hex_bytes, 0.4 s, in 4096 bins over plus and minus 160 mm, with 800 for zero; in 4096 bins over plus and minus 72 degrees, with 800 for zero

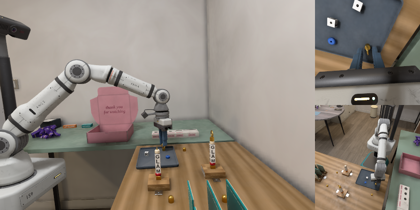R 13 284 871, -1 100 -1, -40 0 92, 22. Camera 329, -1 11 99, 100 6 0

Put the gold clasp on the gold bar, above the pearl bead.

804800859800800800CD3
